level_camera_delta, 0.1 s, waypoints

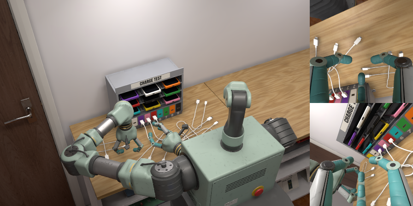R -36 1105 1087, -64 3 77, 6 100 1, 44, tips 0 -30 147, 26 15 146, -26 15 146. L -160 1180 1041, 0 100 2, -81 1 -58, 48, tips 0 32 133, 28 -16 133, -28 -16 133. Base. Camera 1253, -2 66 75, 100 3 0

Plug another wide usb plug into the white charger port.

R491508502500514498501t500500500i500500500m500500500 L493499532505553502499t500499500i500500500m501501500 B500500500
